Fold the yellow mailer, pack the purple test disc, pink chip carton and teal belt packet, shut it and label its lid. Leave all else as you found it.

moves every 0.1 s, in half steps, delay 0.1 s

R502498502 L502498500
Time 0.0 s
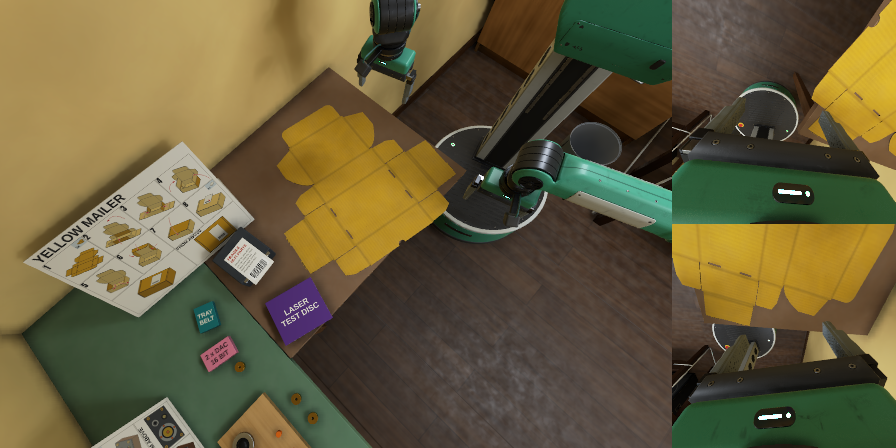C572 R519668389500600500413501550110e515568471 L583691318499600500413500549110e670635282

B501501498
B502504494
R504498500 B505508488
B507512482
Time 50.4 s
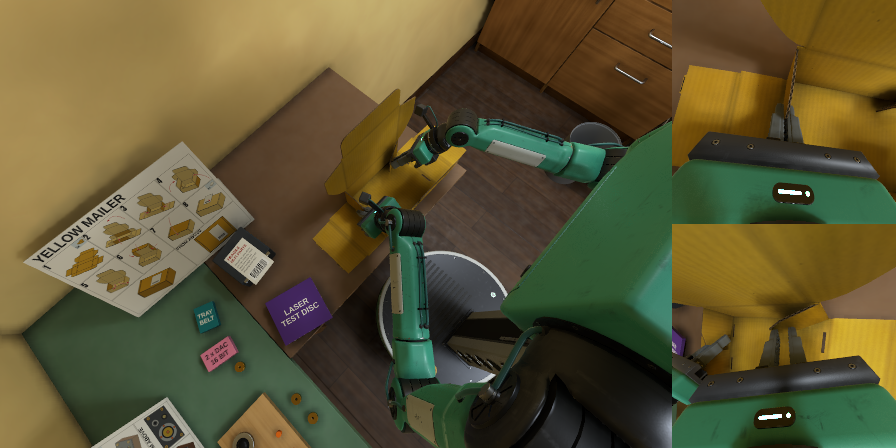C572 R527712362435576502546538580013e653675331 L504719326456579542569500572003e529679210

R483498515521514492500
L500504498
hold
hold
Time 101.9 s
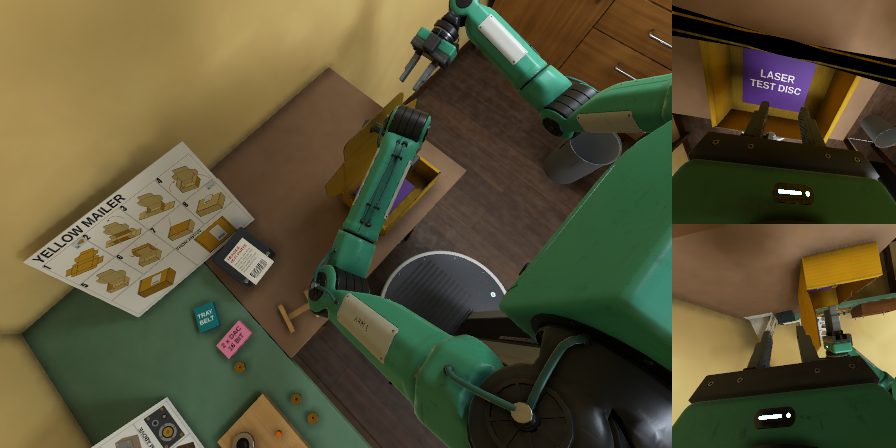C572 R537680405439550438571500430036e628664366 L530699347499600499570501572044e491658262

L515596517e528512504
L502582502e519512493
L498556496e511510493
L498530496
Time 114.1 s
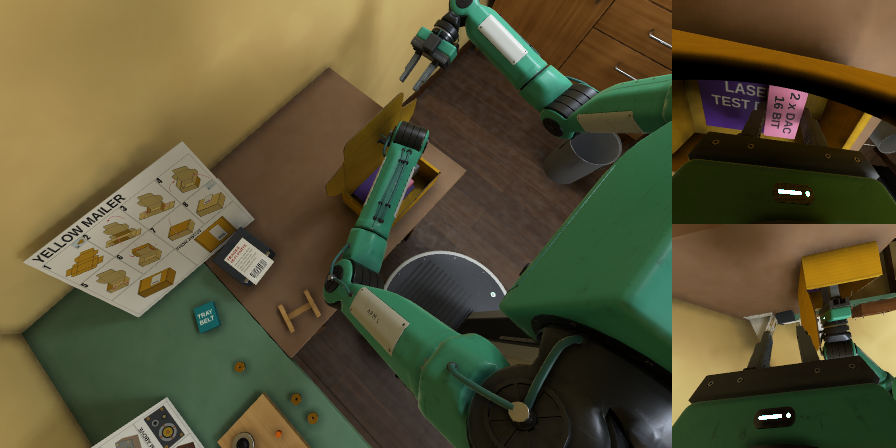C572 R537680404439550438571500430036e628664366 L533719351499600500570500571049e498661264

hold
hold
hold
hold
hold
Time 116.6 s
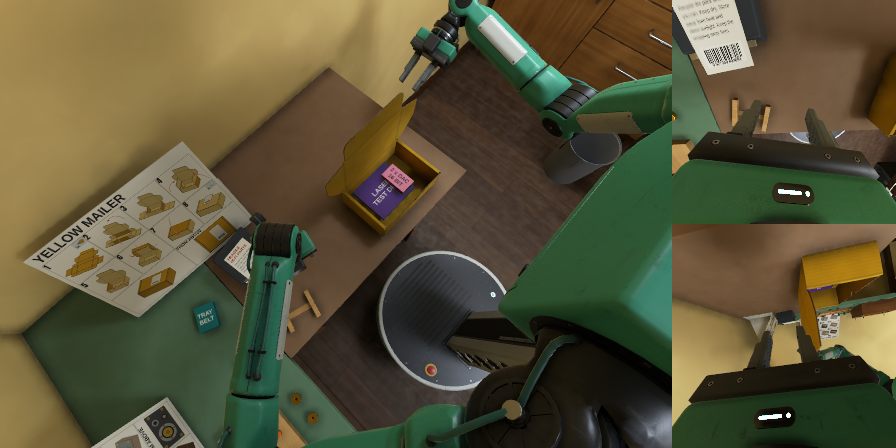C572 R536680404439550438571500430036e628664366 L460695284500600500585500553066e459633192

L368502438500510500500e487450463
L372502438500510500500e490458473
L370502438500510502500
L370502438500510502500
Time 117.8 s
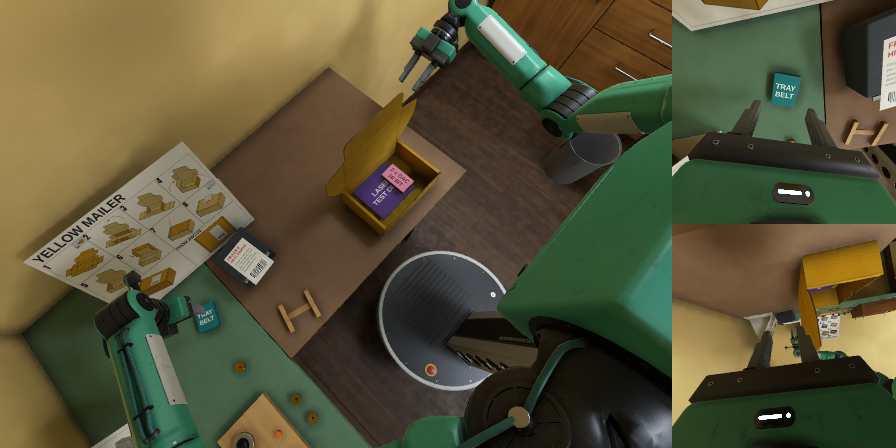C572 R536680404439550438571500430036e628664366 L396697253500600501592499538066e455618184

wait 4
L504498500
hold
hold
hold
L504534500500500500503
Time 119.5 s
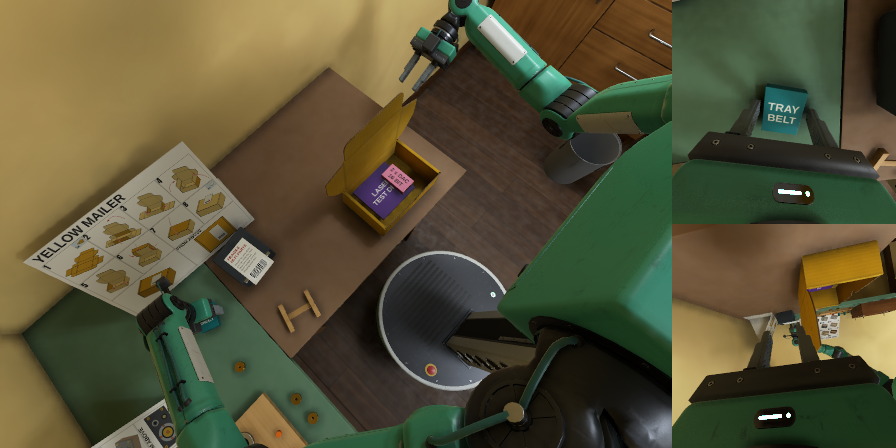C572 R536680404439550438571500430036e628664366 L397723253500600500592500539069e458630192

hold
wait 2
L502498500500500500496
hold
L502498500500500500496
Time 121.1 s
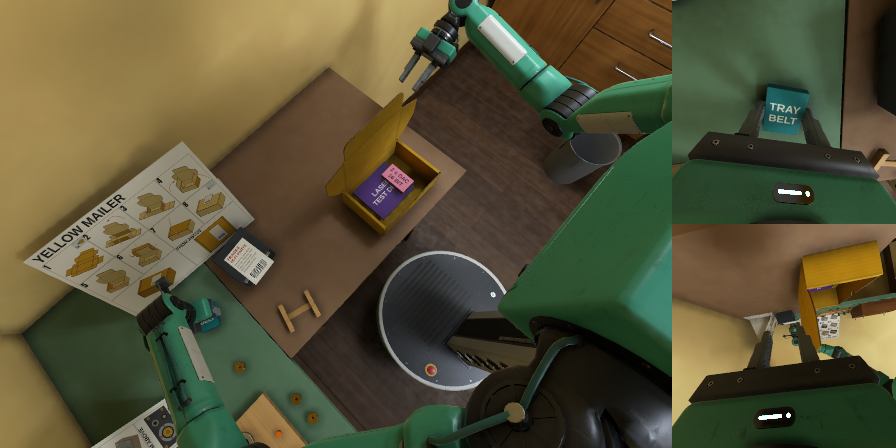C572 R536680404439550438571500430036e628664366 L397723253500600500592500539054e458630192

hold
L504466502e492482493
L508430505e488466479
L511392509e486452467
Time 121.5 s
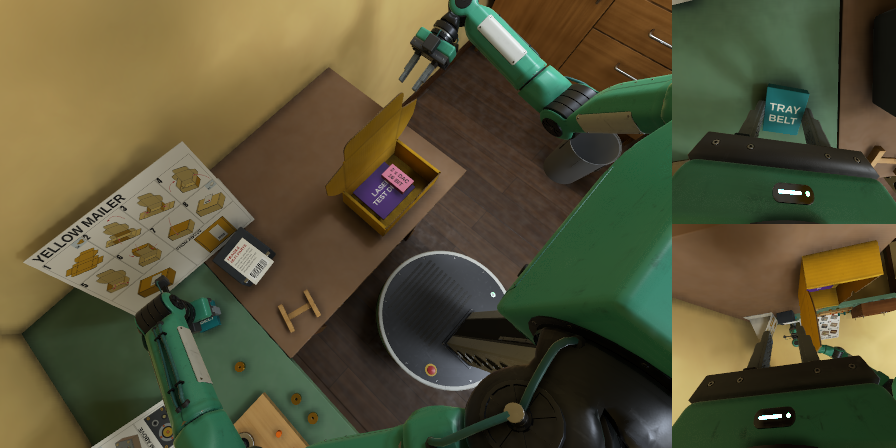C572 R536680404439550438571500430036e628664366 L397718254500600500592500539054e457629191

L523378514
L544388523500496500500
L568416533500494500500
L597452545500492498500
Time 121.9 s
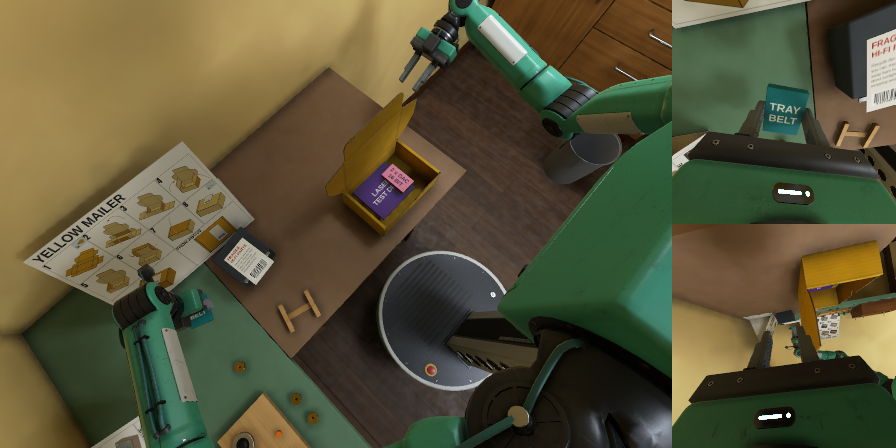C572 R536680404439550438571500430036e628665366 L404696257499600500592501540054e455618183

L618480553500490498500
L632496560500488498500
L634498560500488498500
L636500560500488498500
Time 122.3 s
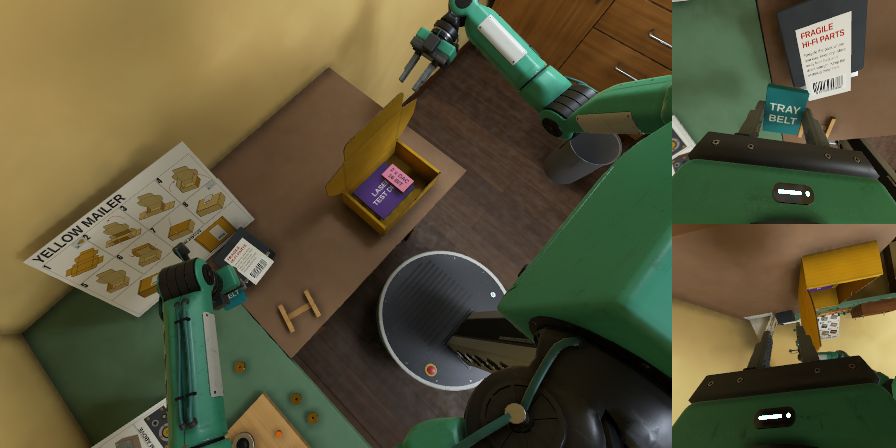C572 R536680404439550438571500430036e628665366 L427692269500600500588500547054e456618181

L636498560500488500500e503536536
L634498560500488500500
L634498560500488498500
L634500558500488498500
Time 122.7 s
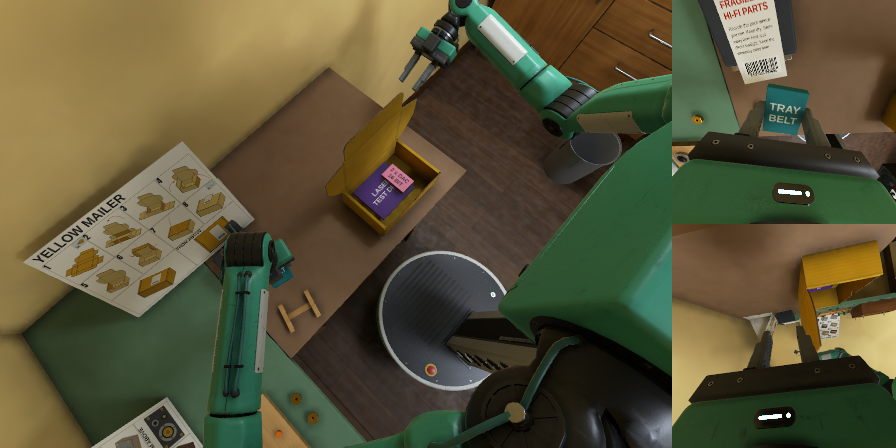C572 R536680404439550438571500430036e628664366 L454692281499600500584501554054e457626187

L634500560500490498500
L632500562500490500500
L628500566500488500500
L615498577500488500500
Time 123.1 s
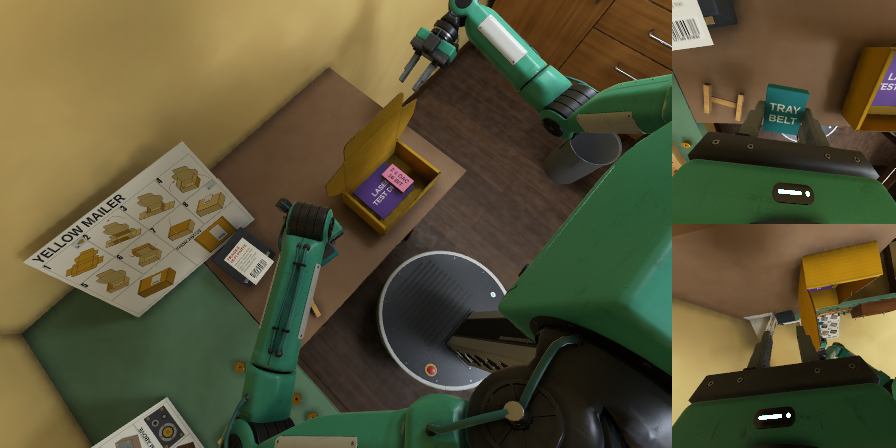C572 R536680404439550438571500430036e628664366 L482692294499600500579501561054e461639201

L606498590500488498500e535554619
L595498603500488498500
L586502611502488500500
L580512610502490500500
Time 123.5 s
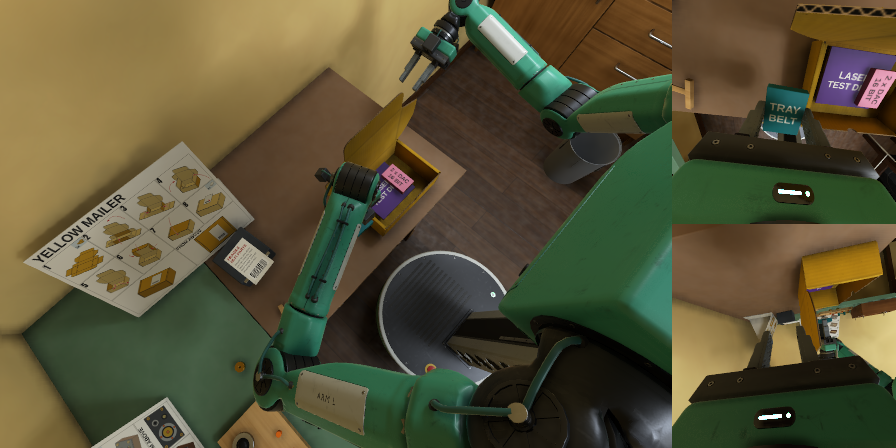C572 R536680404439550438571500430036e628664366 L503692314500600499573500568054e468651225

L575530602502492500500
L562560581
L544584557502498500500e546520550
L524598528e533518520
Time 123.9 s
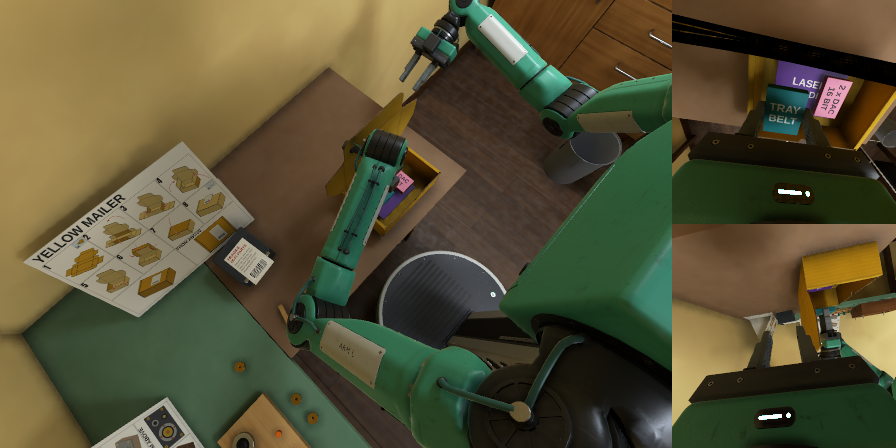C572 R537680405439550438571500430036e628664366 L517701335500600499570501571054e481657248

L507596509
L500572498
L498538496
L498514496
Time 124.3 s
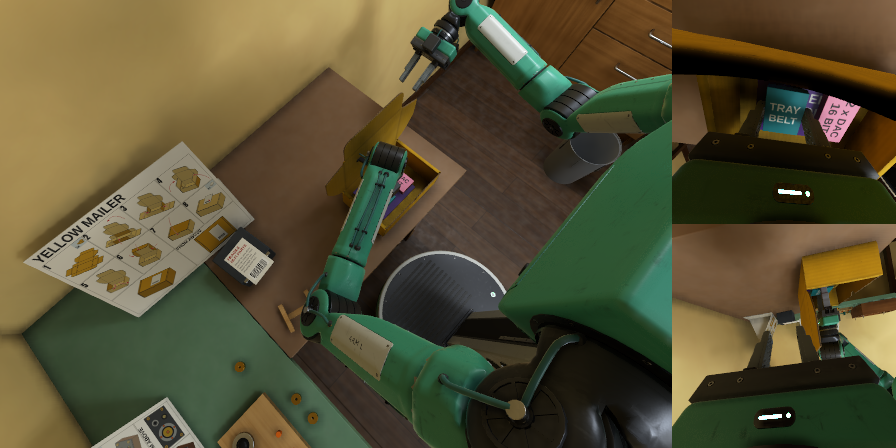C572 R537680404439550438571500430036e628665366 L519718337500600500570500571054e487661250

hold
hold
hold
R500498498500500500518 L498502496500500500517
hold
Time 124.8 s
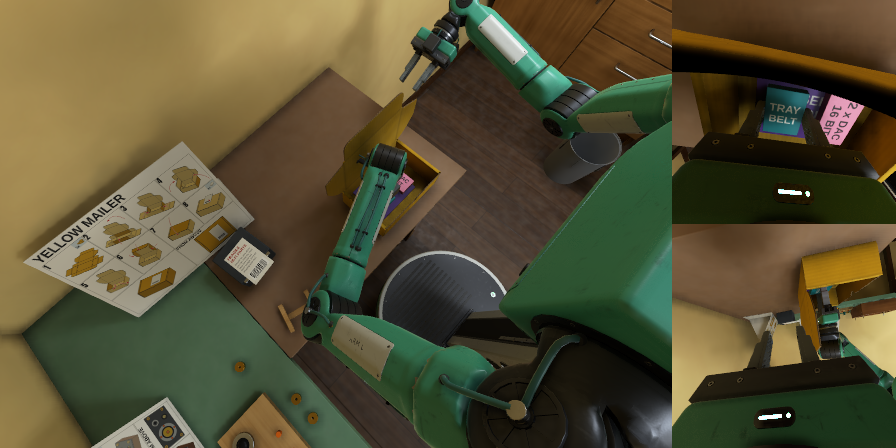C572 R537680404439550438571500430036e628664366 L519719337500600500570500571054e487661249

hold
hold
hold
hold
L500470494
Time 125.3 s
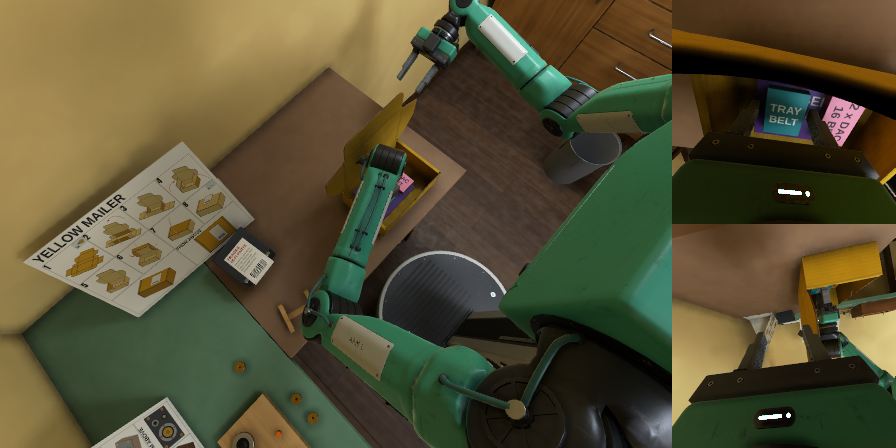C572 R537680404439550438571500430054e628664366 L519719337500600500570500571071e487661249

L499416488
L492376475
L481372460e455470489
L471388452503492492500
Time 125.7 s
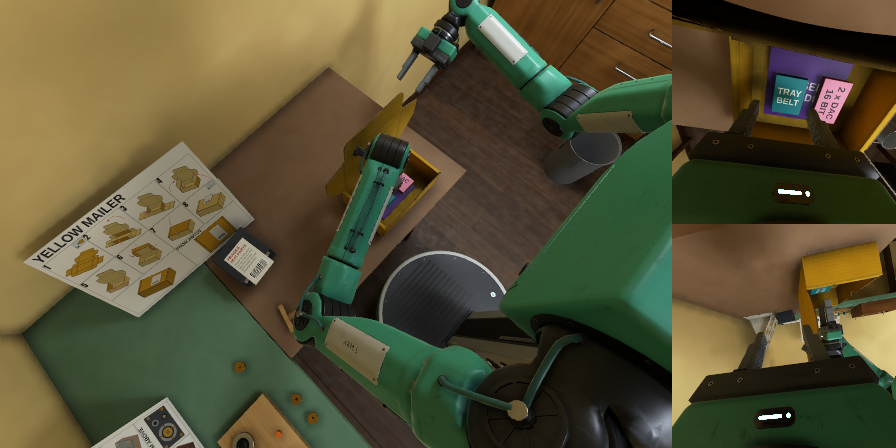C572 R537680405439550438571500430054e628664366 L518702334500600500570500571071e484659248

L467418451507478480500
L464434449514462467500
L456428441521446455500
L450420438522438447500
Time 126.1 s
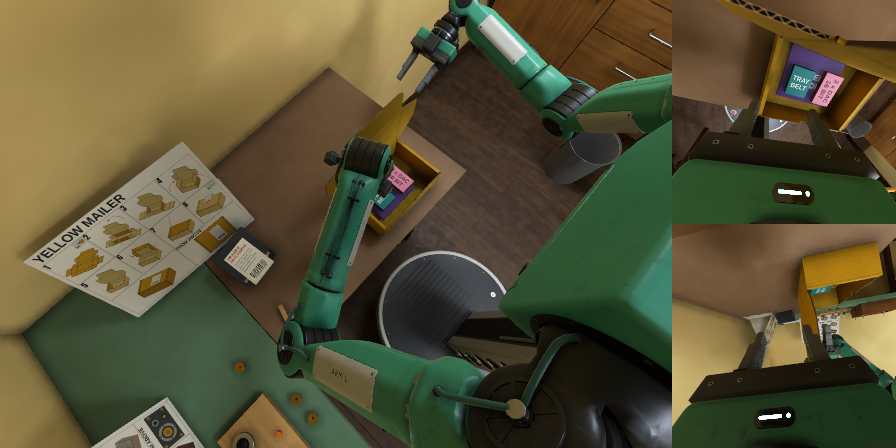C572 R537680405439550438571500430054e628664366 L511684324515598510554483583071e477657237

L448420444520436443500
L448426466514438443500
L450438496504438440500
L448448522495440437500
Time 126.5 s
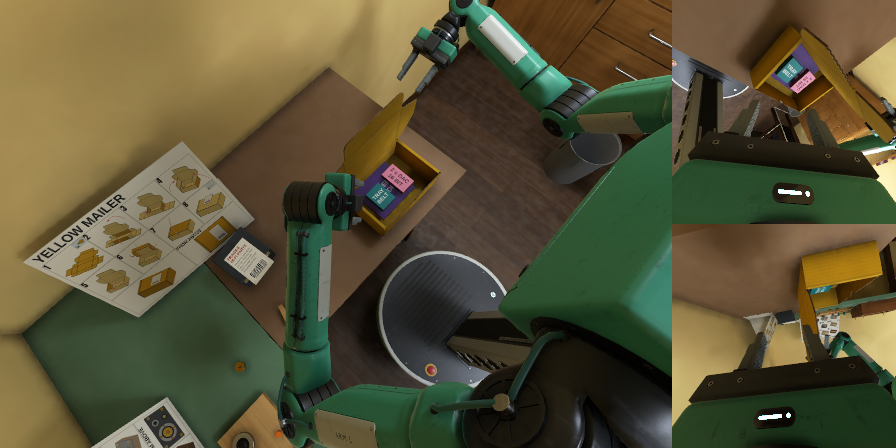C572 R537680404439550438571500430054e628664366 L501669315542584535502461592071e478659212

L449454540489442435500
L452456547487444435500
L456460549487446437500
L468470548488452445500
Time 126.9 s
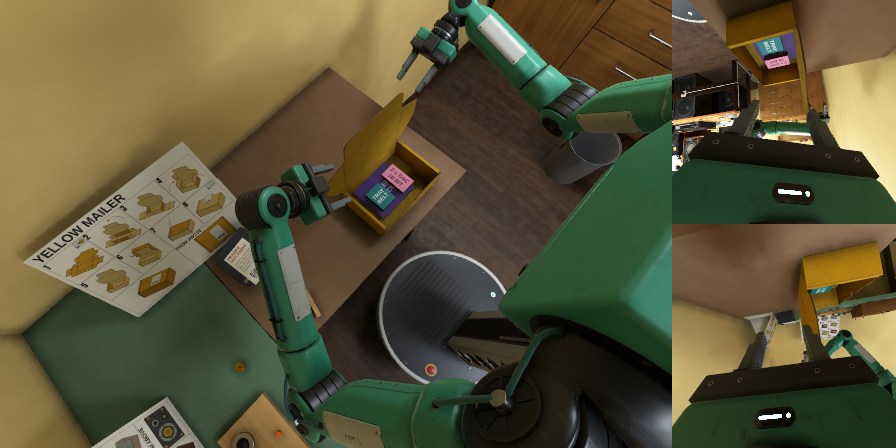C572 R536680405439550438571500430054e628664366 L490660324559563550450480584071e482662213

L490486549491464457500
L518508553494478473500
L542528555497490488500
L556540556
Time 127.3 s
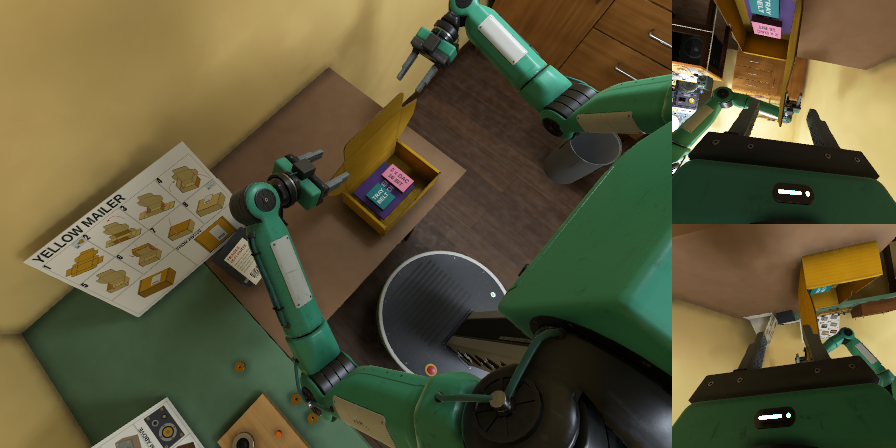C572 R536680404439550438571500430054e628664366 L490659335562550560430502571071e487666220

L562542555500498500500
L558540550
L547534542
L530522526
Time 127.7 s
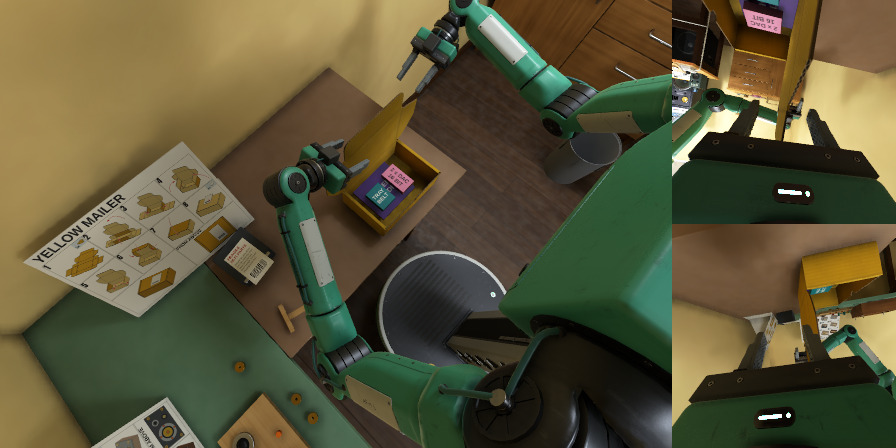C572 R537680404439550438571500430054e628664366 L502667346562550561429502570071e494670228

L515508511
L504500500
hold
hold
hold
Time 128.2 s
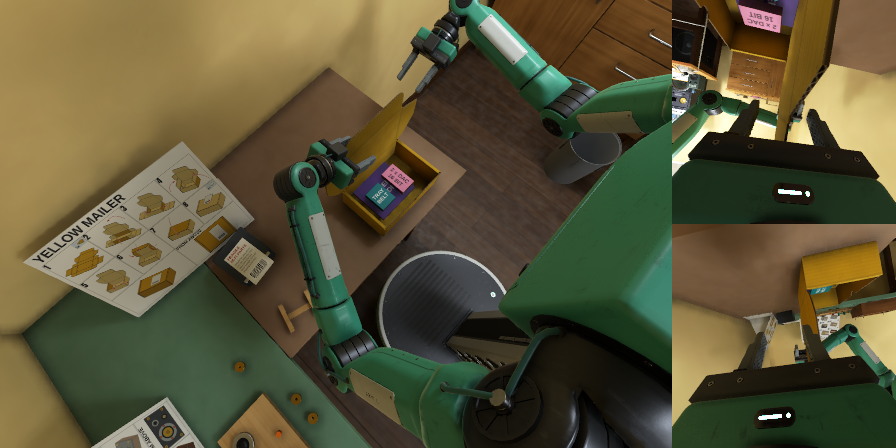C572 R537680404439550438571500430054e628664366 L504670349561550561429502570071e497670230

hold
R498496496 L498498494
hold
hold
hold
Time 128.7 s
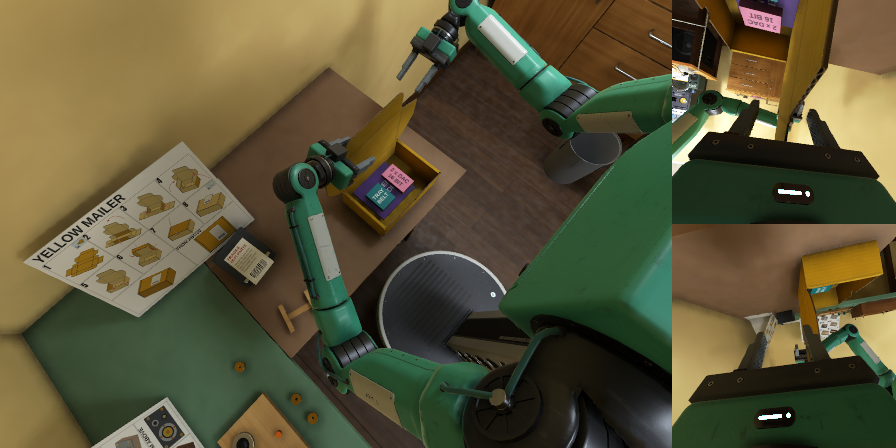C572 R536680404439550438571500430054e628664366 L504669349561550561429502570071e496670230

R480500478 L500498498500500500460
R459502461498502500500 L500498498500500500460
R447504452 L498500496502500500460
R451502456498500498500 L498500496502500500465
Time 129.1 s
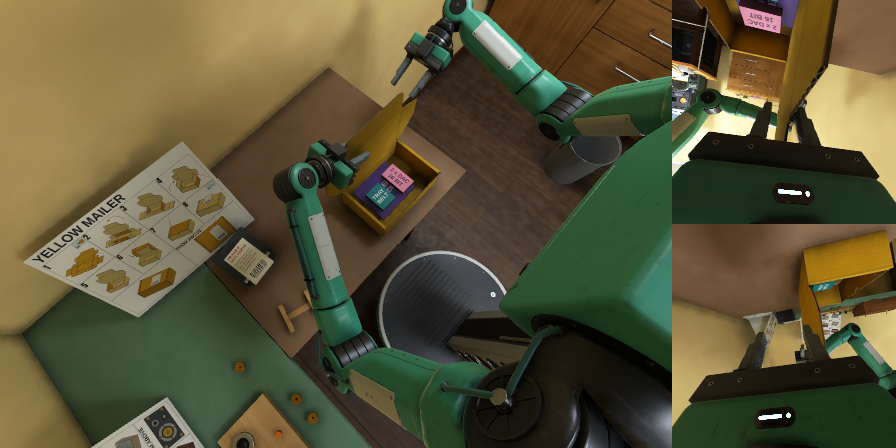C572 R531681399439550438571499429054e626666364 L504669349561550561429502570025e496670230

R468500472
R489498489
hold
hold
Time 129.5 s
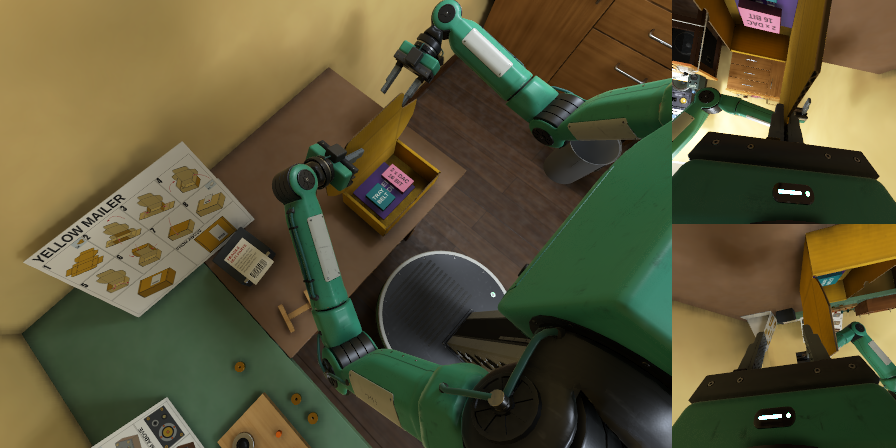C572 R525681395440550438571498430054e623667361 L504670348561550561429502570003e497671230

hold
R531498460
R558496422
R551496413
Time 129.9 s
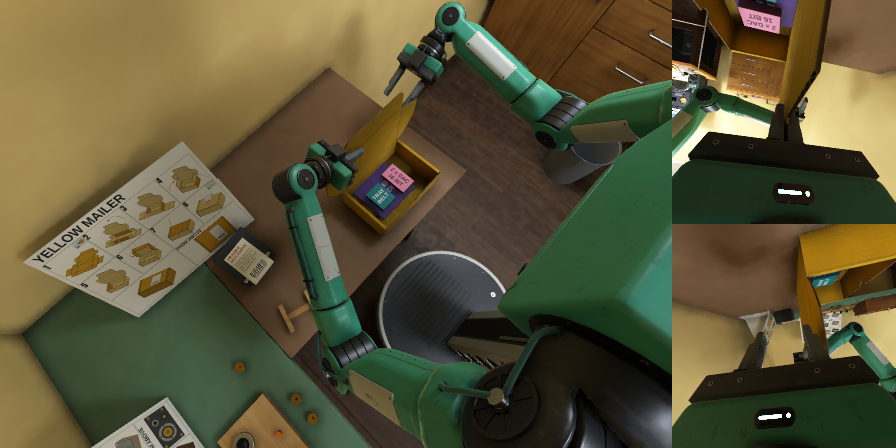C572 R529681390440550438571498430053e625668360 L504670349562550561429502570003e497671230

R517494431
R490498443
R480500450
R475498458
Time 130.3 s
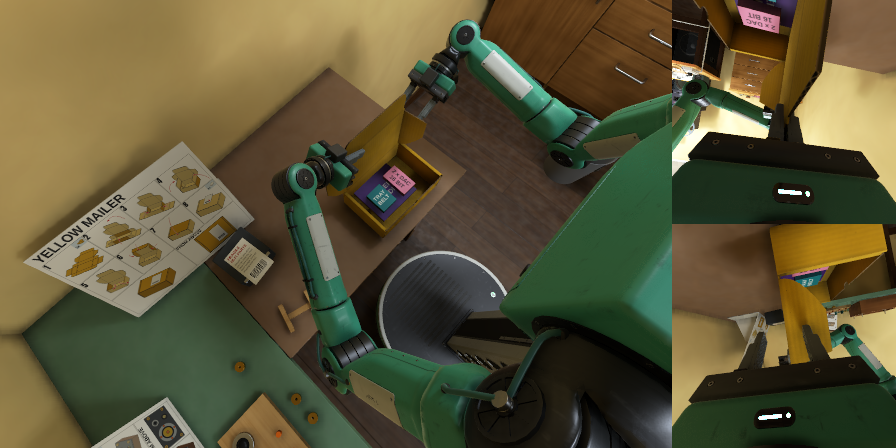C572 R532681377440550438571498429053e634673350 L504670348563550560430502572003e496670230

R471496464
R464498471
R461500479
R473500490
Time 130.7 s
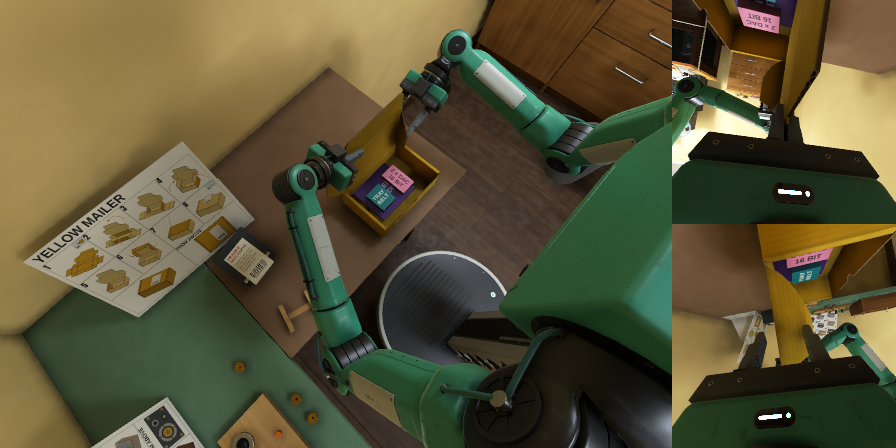C572 R526681371440550438571498430054e631674347 L504670348561550561429502570003e496670230

hold
R500498498
hold
R500498498500502500460
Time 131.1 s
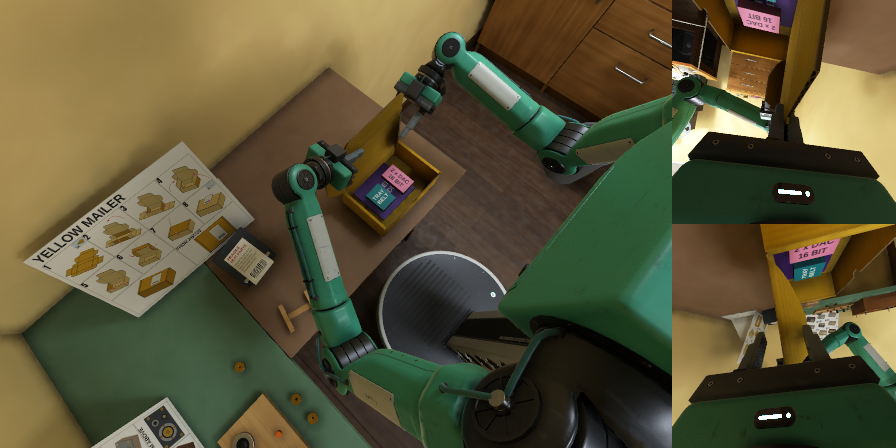C572 R524681370440550437571498430054e628674347 L504670348561550561429502570003e496670230

R494498496500502500460
R489498491500500500460
R483498489500500500475
R483498487
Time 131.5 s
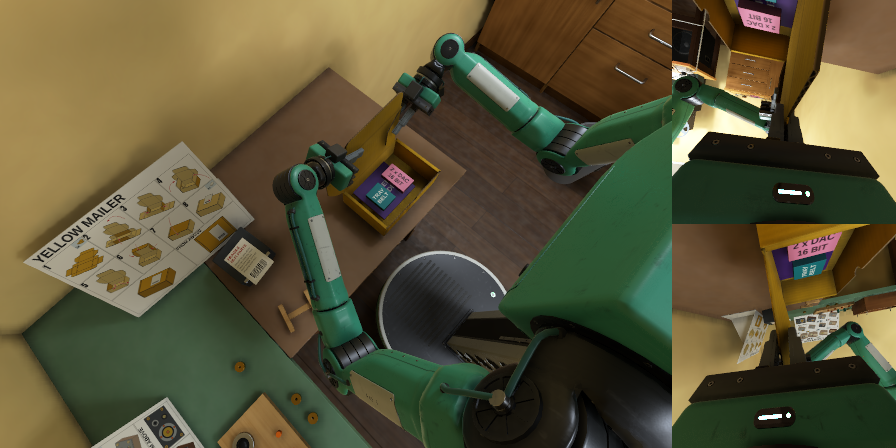C572 R523681369440550438571498430009e628674346 L504670348561550562428501570003e497671230

R485498487
L510498501
hold
hold
hold
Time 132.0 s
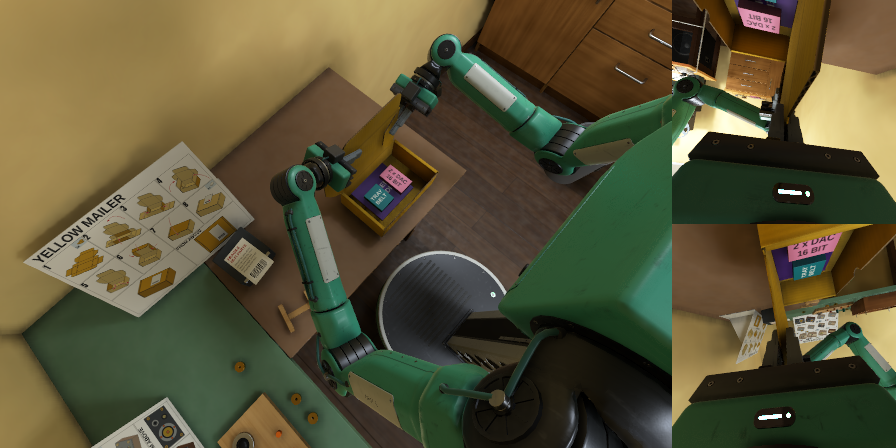C572 R521681368441550437572498431008e626674346 L503669348560550562428501570003e496670229

hold
L512498503500502498540
L512498503500502498540
L512500503500502498540
L502500500500500500529
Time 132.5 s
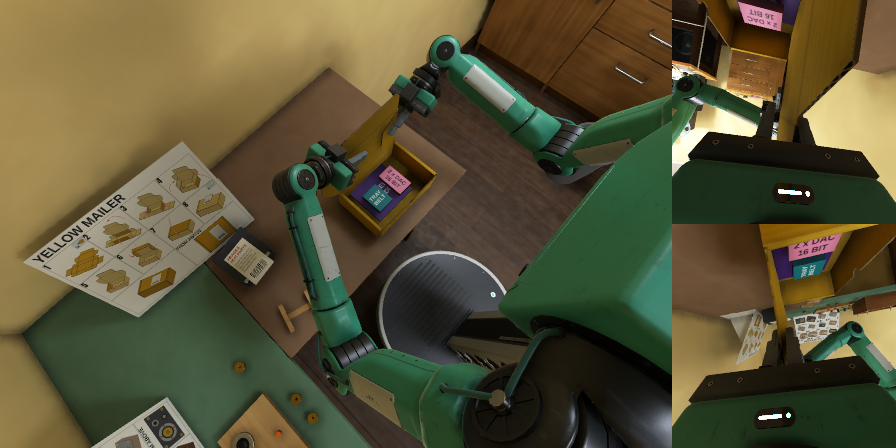C572 R520681367440550437571498430007e626674346 L504669348561550561429502570036e496670230

hold
hold
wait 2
L489488485
L467470463
